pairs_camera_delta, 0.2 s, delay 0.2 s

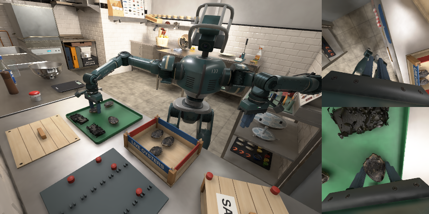R -421 18 934, -8 86 50, -86 -32 41, 54. L 387 80 664, -8 86 50, -96 7 -28, 14. Base. Camera 543, 8 -86 -51

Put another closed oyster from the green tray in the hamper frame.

R: position x=+3 y=-23 z=-14 grip=-6 | base forward=+0 left=+0 turn_left=+0.0
